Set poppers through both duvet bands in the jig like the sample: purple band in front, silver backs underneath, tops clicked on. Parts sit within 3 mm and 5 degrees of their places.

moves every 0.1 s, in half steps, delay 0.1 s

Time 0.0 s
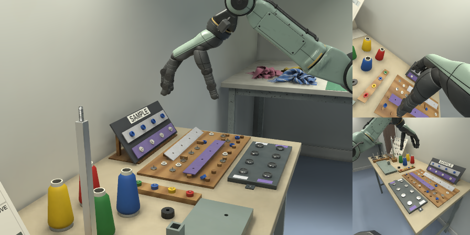C516 R504553493500600500408500539115t519487648i527625649m505626650r484626645e607538476

hold
Rm500498500
Ri497500500m500477498r500488501
Ri495500500m501448482r500451492
Ri493500499m502435455r502430465
Rm502453450r503440438
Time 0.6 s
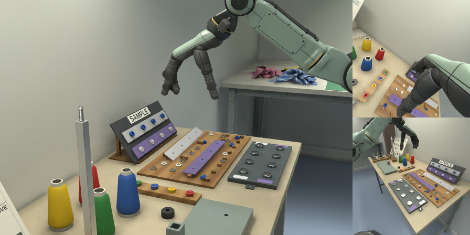C516 R504553493500600500408500539099t519487648i524624649m506586640r483592643e607538476

Rm502480464r504472445
Rr501494469
Rm500498492
Ri500501500m500499494
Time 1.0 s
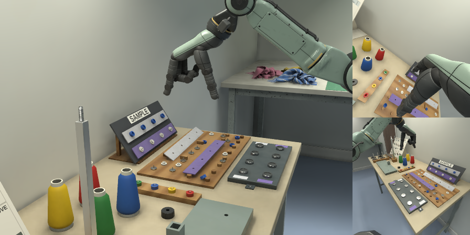C516 R504553493500600500408500539081t520487647i520621650m508553595r487548581e607539476

R494502505500502500500t500503501i500497500
R481504512500504500500t500507501i500494500
R468506521500506500500t500510501i500491500
R458510529500510500500t500511500i500490500
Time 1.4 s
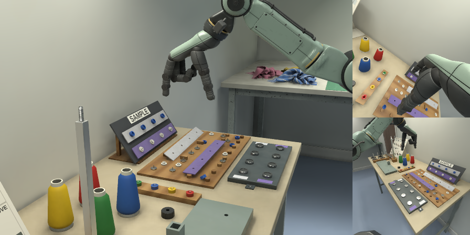C516 R501553495500600500409500541073t520492649i520616650m508552590r486548580e605538476

R446516535500514500500t500510500i500490500
R436520542501518502500t500510500i500489498
R435526543501520502500t500510500i500489492
R438532541501520502500t500510496i501490487
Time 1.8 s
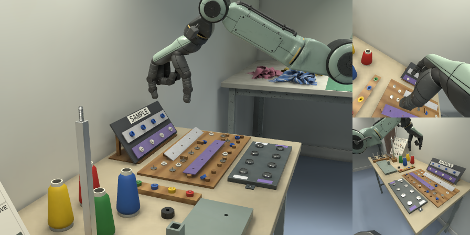C516 R489557503501600500414501551053t520505649i520601649m508552590r486548580e597531479

R450536533502518504500t501511488i502491483
R465538523502514504500t501510484i502491488
R480534513501508502500t501508484i501491494
R492528506501504502500t501508491i500497499
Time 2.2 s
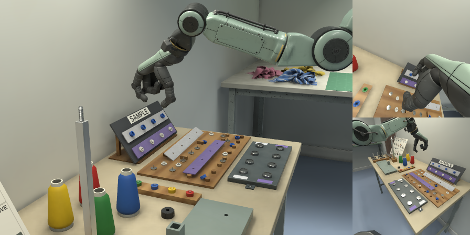C516 R479566510501600500421501561031t521519635i522588631m508552590r486548580e589524481

R496518502t501505496i500496500
R500508500501502502500
R500500500t500501499
Rt500501500i500499500
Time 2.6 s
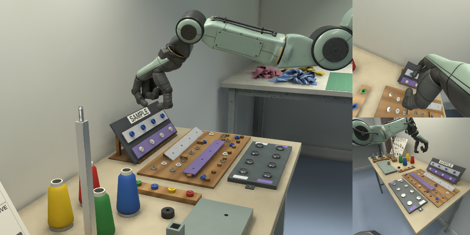C516 R478569510500600500422500563023t522525629i523583631m508552590r486548580e589523481

Rt500503500
R500504500t500501500i500499500
R500512500t501505498i501495498m500500498r500500498e500512500
R500524500t500502500i500500499m500501500r500500499e500526500
R500536500t500502499i500499499e500536500
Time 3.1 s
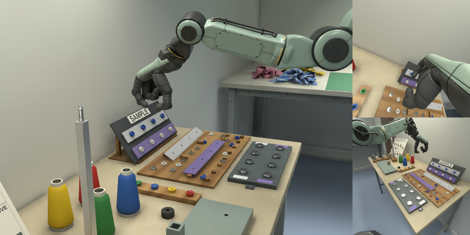C516 R478570510500600500422500563020t522528629i523581630m508552589r486548580e589524481

R500544500t500500501i500503501m500500501r500500501e500540500
R500550500e500542500
R500548500i500501501e500542500
R500542500e500542500
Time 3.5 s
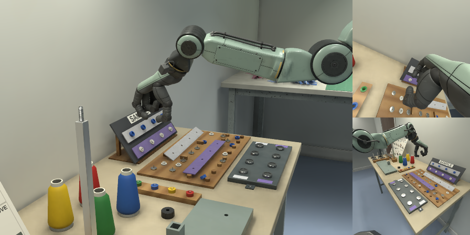C516 R478580510500600500422500563018t522530629i523582630m508552589r486548580e589533481

R500538500e500542500
R500538500e500542500
R500540500e500542500
R500540500e500542500
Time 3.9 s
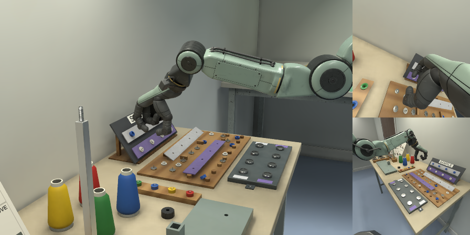C516 R478589510500600500422500563018t522530629i523582631m508552589r486548580e589542481

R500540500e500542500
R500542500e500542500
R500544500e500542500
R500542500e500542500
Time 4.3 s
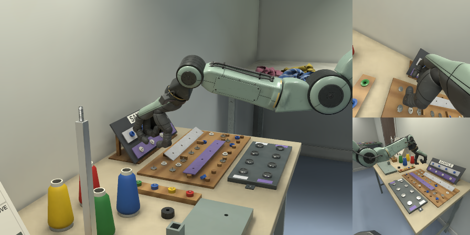C516 R478598510500600500422500563018t522530629i523582631m508552589r486548580e589552481

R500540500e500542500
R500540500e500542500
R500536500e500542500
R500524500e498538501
